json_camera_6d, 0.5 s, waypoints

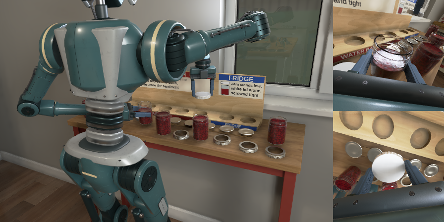R 164 -81 1225, 4 94 35, 100 -5 0, 71. L -95 4 1289, 96 4 27, 24 34 -91, 67. Base. Camera 531, -5 -93 -36
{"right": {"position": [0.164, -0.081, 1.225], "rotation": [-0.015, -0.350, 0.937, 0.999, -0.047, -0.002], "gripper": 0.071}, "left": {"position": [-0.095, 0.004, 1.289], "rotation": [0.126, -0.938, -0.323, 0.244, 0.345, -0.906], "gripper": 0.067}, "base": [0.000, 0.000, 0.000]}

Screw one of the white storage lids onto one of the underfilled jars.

{"right": {"position": [0.026, -0.081, 1.242], "rotation": [-0.419, -0.304, 0.855, 0.907, -0.183, 0.380], "gripper": 0.061}, "left": {"position": [-0.095, 0.010, 1.291], "rotation": [0.126, -0.938, -0.324, 0.244, 0.346, -0.906], "gripper": 0.057}, "base": [0.000, 0.000, 0.000]}
